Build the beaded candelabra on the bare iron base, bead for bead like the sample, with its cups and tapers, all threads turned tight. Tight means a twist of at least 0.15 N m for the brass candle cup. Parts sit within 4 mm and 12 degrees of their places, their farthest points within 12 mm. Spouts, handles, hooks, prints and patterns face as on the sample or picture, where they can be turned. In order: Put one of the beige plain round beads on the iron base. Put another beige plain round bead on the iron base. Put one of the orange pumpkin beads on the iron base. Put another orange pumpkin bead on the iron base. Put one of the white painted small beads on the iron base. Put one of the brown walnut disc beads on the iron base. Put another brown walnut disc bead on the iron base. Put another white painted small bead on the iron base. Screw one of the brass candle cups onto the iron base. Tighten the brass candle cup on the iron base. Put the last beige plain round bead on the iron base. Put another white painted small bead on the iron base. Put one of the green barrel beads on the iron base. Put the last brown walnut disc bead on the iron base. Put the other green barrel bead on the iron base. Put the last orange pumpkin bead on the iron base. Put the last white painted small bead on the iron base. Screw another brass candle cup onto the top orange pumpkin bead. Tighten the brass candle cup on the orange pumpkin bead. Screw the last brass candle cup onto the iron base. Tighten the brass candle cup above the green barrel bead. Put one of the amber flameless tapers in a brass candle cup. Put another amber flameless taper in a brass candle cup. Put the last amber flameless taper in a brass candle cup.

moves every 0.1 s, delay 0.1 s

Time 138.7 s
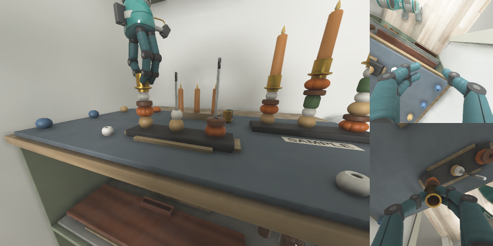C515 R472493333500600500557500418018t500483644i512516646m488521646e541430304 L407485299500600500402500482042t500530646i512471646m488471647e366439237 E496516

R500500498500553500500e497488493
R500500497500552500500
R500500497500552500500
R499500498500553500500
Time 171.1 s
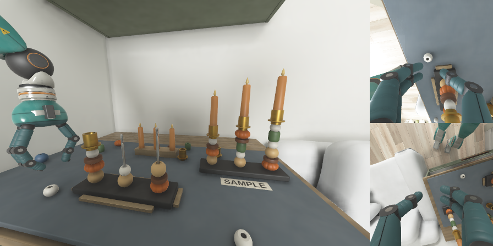C511 R562488267500600500409500541034t500474646i512525647m488525647e599434203 L413539320513599490536505593033t500525646i512476646m488476647e386424282 E546511

hold
hold
hold
hold
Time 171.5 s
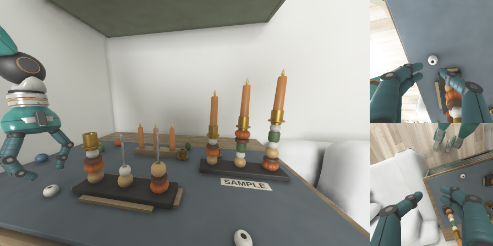C511 R562488267500600499409500541034t500474646i512525647m488525647e600434203 L412540318513599490536505593033t500525646i512476646m488476647e386424282 E546511

L501508501
L501517502
L501525502
L500528501
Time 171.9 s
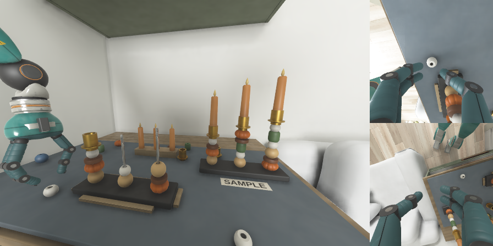C511 R562488267500600500409500541034t500474646i512525647m488525647e600434203 L412546319513599490536505593033t500525646i512476646m488476647e387427288 E546511

L500523500
L500515500
L500508500
hold
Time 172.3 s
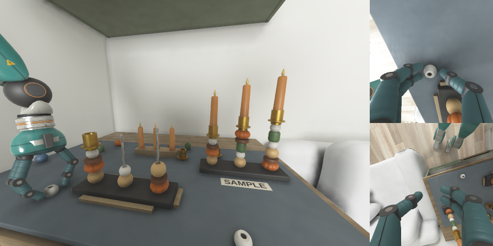C511 R562488267500600500409500541034t500474646i512525647m488525647e600434203 L412554319513599490536505593032t500525645i512476646m488476647e388430295 E546511

hold
Lt500496500i500503500m500504500
Lt500495500i500504500m500505500
Lt500495500i500504500m500505500
Lt500495500i500504500m500505500
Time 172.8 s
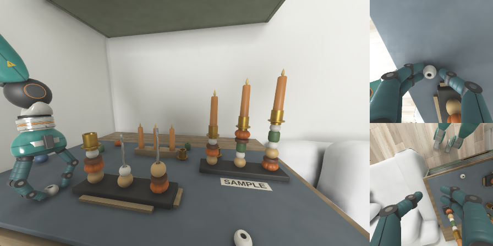C511 R562488267500600499409500541034t500474646i512525647m488525647e600434203 L412554319513599490536505593026t500522645i512478646m488479647e388430295 E546511

Lt500496500i500504500m500504500
Lt500497499i500502500m500502499
Lt500491497i500506499m500507498
Lt500485494i500510497m500511496
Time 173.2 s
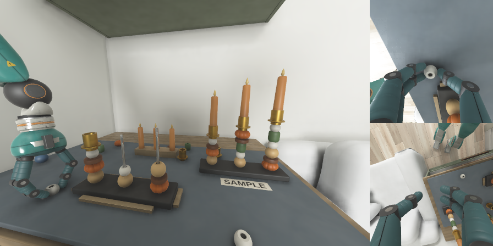C511 R562488267500600499409500541034t500474646i512525647m488525647e600434203 L412554319513599490536505593021t500519645i512482646m488482647e388430295 E546511

Lt500484493i500512495m500513495
Lt500489496i500508497m500510497
hold
hold
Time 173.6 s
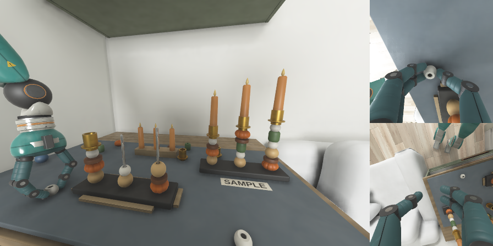C511 R562488267500600499409500541034t500474646i512525647m488525647e600434203 L412554319513599490536505593018t500517645i512483646m488483646e388430295 E546511

L500492500
L500485501
L502479504500501500500
L504476510e496494484
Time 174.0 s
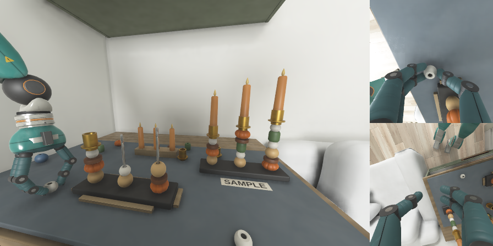C511 R562488267500600499409500541034t500474646i512525647m488525647e600434203 L412550319513599490536505593018t500518645i512483646m488483646e387427291 E546511

L508473523500502500500e496499490
L512471535500503500500e498503500
L516469540500503500500e500505507
L521466538500503500500
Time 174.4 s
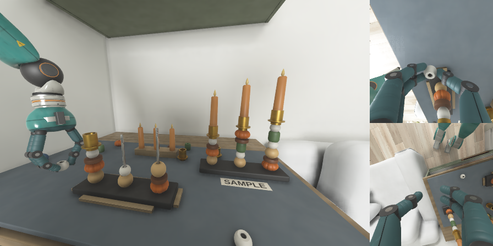C511 R562488267500600499409500541034t500474646i512525647m488525647e600434203 L416538331512599489540505592018t500518645i512483646m488483646e386428289 E546511

L527462529500504500500
L532460519500504500500
L538462506500503500500
L543467495500503500500i500507498m500509497
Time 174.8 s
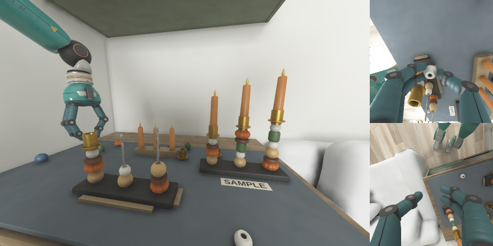C511 R562488267500600499409500541034t500474646i512525647m488525647e600434203 L428521342511599489544505590018t500518645i512483646m488483646e388428292 E546511

L546474486500503500500t500488496i500508498m500510497
L548480481500504499500t500487495i500509497m500512496e503506511
L549485477499504499500t500485494i500511496m500513495e504509517
L549489476499503499500t500488496i500509497m500511496e507511523
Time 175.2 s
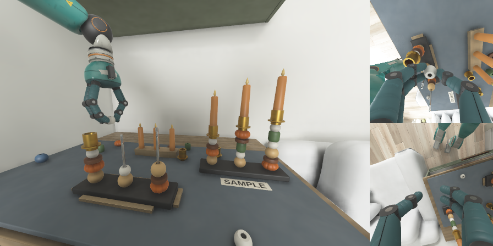C511 R562488267500600499409500541034t500474646i512525647m488525647e600434203 L449510336511599488549505587017t500517645i512483646m488483646e389429297 E546511

L549491474500503500500t500488495e510514529
L549493473500503500500t500489496i500507498m500510497e514521536
L547494474500503500500t500492497i500505498m500508497
L542495477499503499500
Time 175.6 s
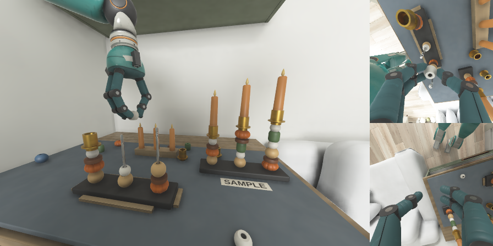C511 R562488267500600499409500541034t500474646i512525647m488525647e600434203 L470506325510599488553505585018t500518645i512483646m488483646e395438312 E546511

L531496483
L520497489500501500500
L509499494t500490496i500506498
L503500498i500507498
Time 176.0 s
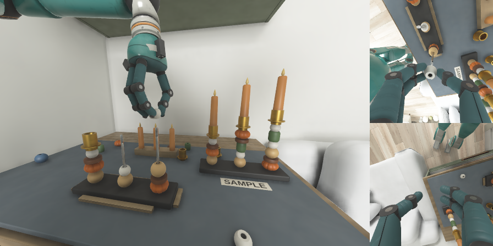C511 R562488267500600499409500541034t500474646i512525647m488525647e600434203 L482505318510599487555505583018t500518645i512483646m488483646e402448323 E546511

Lm500509497
hold
L500501501
L499505502
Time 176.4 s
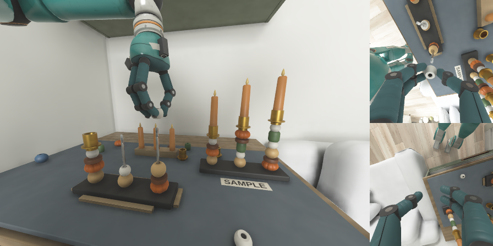C511 R562488267500600500409500541034t500474646i512525647m488525647e600434203 L482505318510599487555505583018t500518645i512483646m488483646e402448323 E546511

L497510503
L497513502
L499514501
L501515500500500499500
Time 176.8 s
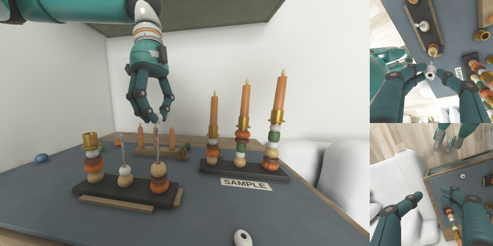C511 R562488267500600500409500541034t500474646i512525647m488525647e600434203 L481509319509599487555505583018t500518645i512483646m488483646e401448323 E546511

L500517500
L500524500
L500532499
L500536499
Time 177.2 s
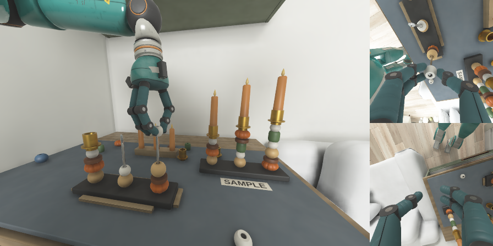C511 R562488267500600500409500541034t500474646i512525647m488525647e600434203 L482518319510599487555505583018t500518645i512483646m488483646e402451324 E546511

L500533500
L500524500
L500514500t500492497i500505498m500507498
L500506500t500497499i500502499m500502499
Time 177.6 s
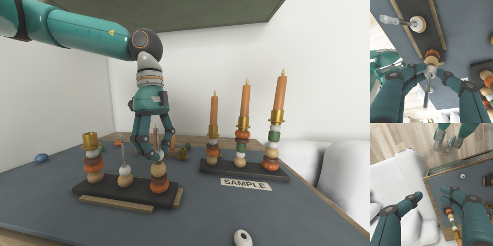C511 R562488267500600499409500541034t500474646i512525647m488525647e600434203 L482531319510599487555505583018t500518645i512483646m488483646e403456326 E546511

L500502500t500501500i500499500m500499500
Lt500502500i500498500m500498500
Lt500503500i500497500m500497500
Lt500503500i500497500m500497500
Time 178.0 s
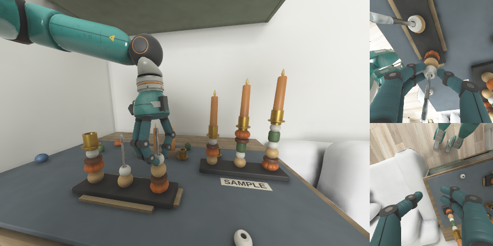C511 R562488267500600500409500541034t500474646i512525647m488525647e600434203 L482532319510599487555505583023t500520645i512481646m488480646e403456326 E546511

Lt500503500i500497500
Lm500498500
Lt500502500
Li500499500m500499500
Lm500499500
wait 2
L498494501
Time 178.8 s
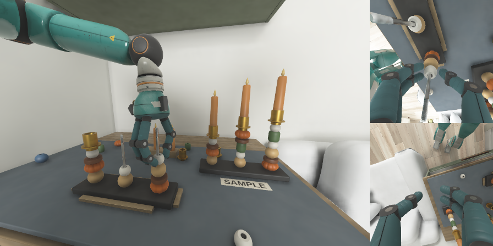C511 R562488267500600499409500541034t500474646i512525647m488525647e600434203 L482532319510599487555505583030t500524645i512477646m488477647e403456326 E546511

L495487503
L488477508
L481470514t500503500i500497500m500498500
L473469521
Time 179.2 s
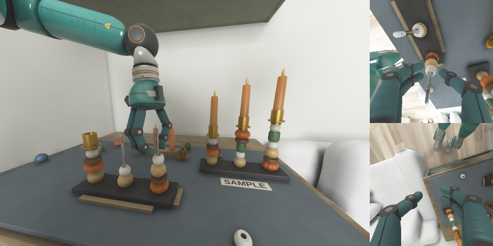C511 R562488267500600499409500541034t500474646i512525647m488525647e600434203 L476523322510599487555505583031t500524645i512477646m488477647e399446320 E546511

L468472526m500498500e484464465
L465478530499500499500e486473468
R500500500 L464485533499500498500
L462495534500500498500
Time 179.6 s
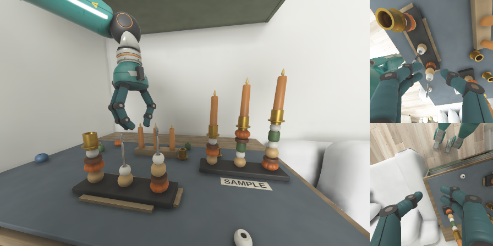C511 R562487267500600500409500541034t500474646i512525647m488525647e600434203 L462513335512598487555505583035t500527645i512475646m488475647e393433306 E546511

L460503533500500499500
L458508532500500499500
L458511531500500498500
L459514530
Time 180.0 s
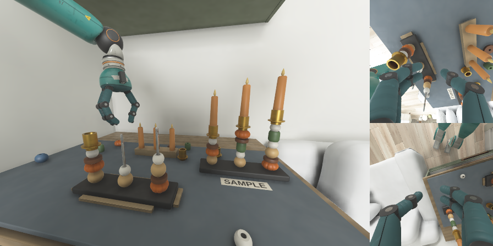C511 R562488267500600500409500541034t500474646i512525647m488525647e600434203 L444515348515598486555503583035t500527645i512475646m488475647e392431302 E546511

L459515530500500499500
L460517529500500499500
L460518529500500498500
L461520530
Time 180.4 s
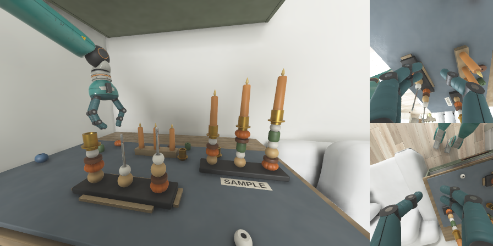C511 R562488267500600500409500541034t500474646i512525647m488525647e600434203 L426522361518597485555502584035t500527645i512475646m488475647e392434305 E546511

L462521531501500499500
L463522530501500499500
L463523530500500499500
L466523528500500499500
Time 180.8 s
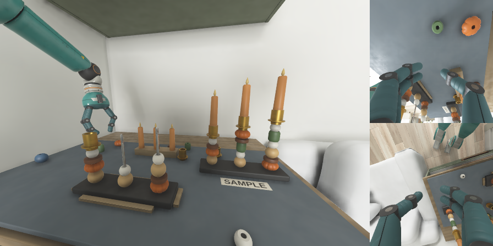C511 R562487267500600500409500541034t500474646i512525647m488525647e600434203 L409532373520597485555501584035t500527645i512475646m488475647e394444314 E546511

L470521525500499499500
L478515519501499499500
L487509512
L494504505
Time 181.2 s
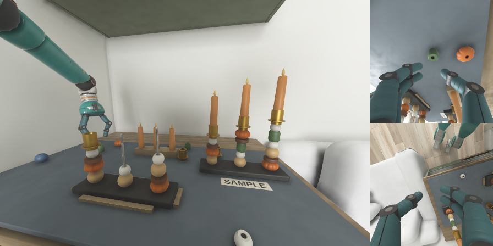C511 R562487267500600500409500541034t500474646i512525647m488525647e600434203 L400539381522597486555500584035t500527645i512475646m488475647e397454321 E546511

hold
hold
hold
L501508502
L501516503
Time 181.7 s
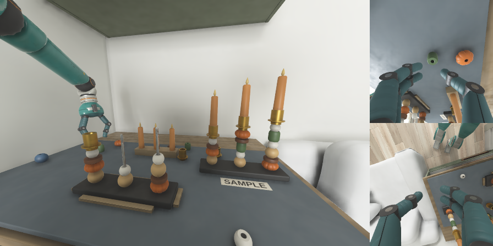C511 R562487267500600500409500541034t500474646i512525647m488525647e600434203 L399539382521597486554500584035t500527645i512475646m488475647e397455322 E546511

L501525502
L500528501500501500500
L500524500
L500515500500500500500
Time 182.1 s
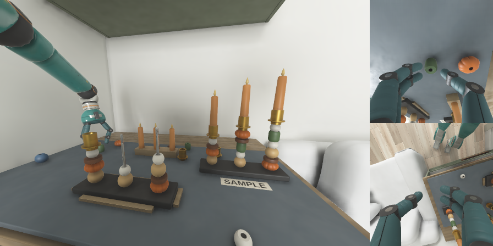C511 R562488267500600499409500541034t500474646i512525647m488525647e600434203 L400550382522597486555500583035t500527645i512475646m488475647e399461325 E546511

L500507500
hold
hold
Lt500496500i500503500m500504500
Li500504500m500505500
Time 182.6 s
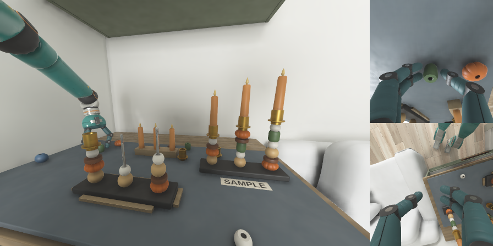C511 R562487267500600500409500541034t500474646i512525647m488525647e600434203 L399553383522597486555500584034t500526645i512475646m488475647e399462325 E546511

Lt500496500m500505500
Lt500496500i500504500m500505500
Lt500496500i500504500
Lt500499500i500501500m500501500
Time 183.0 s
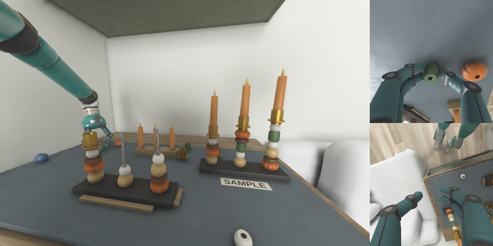C511 R562488267500600500409500541034t500474646i512525647m488525647e600434203 L400552383522597486555500584024t500521645i512480646m488480647e399462325 E546511

Lt500494498i500504499m500506498
Lt500489496i500507498m500509497
Lt500488496i500508498m500510497
Lt500488496i500508498m500511497
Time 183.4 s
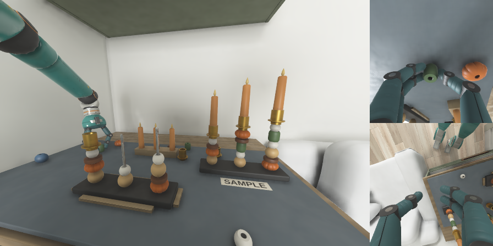C511 R562488267500600499409500541034t500474646i512525647m488525647e600434203 L400552383522597486555500584021t500519645i512482646m488481646e399462325 E546511

Lm500512496
hold
hold
L500494500
L501487500
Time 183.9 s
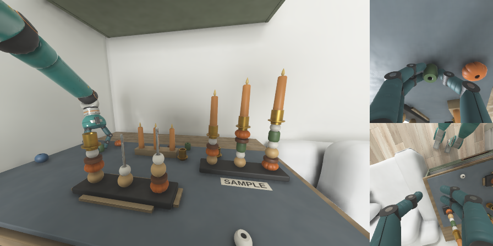C511 R562488267500600499409500541034t500474646i512525647m488525647e600434203 L400552382522597486555500584020t500519645i512482646m488482647e399462325 E546511

L503480498
L506477494
L513474485t500490497m500510497
L522473477500501500500
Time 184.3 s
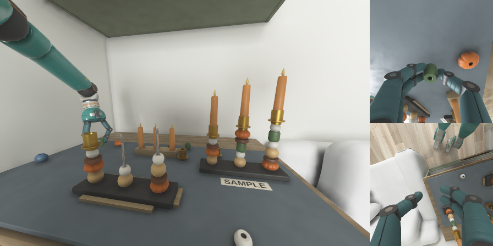C511 R562488267500600499409500541034t500474646i512525647m488525647e600434203 L403542379521597486555500584020t500519645i512482646m488482647e397453321 E546511

L528472471
L530472468499501500500e488471474
L531473467499502500500e488476474
L533475466
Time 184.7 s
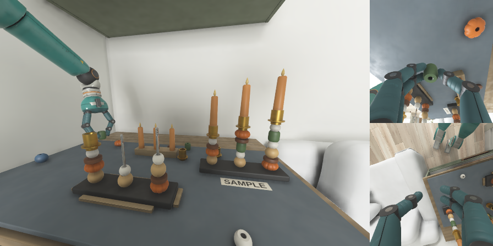C511 R562488266500600499409500541034t500474646i512525647m488525647e600434203 L415530367521597486556500583020t500519645i512482646m488482647e392440310 E546511

L533477465499501499500t500488495m500511496
L533478465499501499500
L534478465
L534480464499502500500
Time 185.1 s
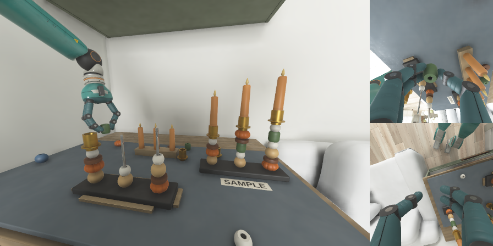C511 R562488267500600499409500541034t500474646i512525647m488525647e600434203 L430521352521597486557500582020t500519645i512482646m488482647e390431300 E546511

L534481463i500508497m500512496
L535483464t500488496e498491484
L535484464500501499500e498493487
L535486464e500494491
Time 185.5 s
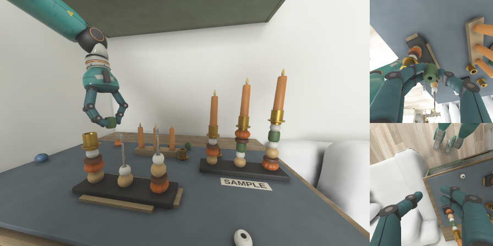C511 R562488267500600499409500541034t500474646i512525647m488525647e600434203 L446513336520597485559500581020t500519645i512482646m488482647e390426293 E546511

L533488465499501499500
L530492468499501500500
L522494477
L513497486
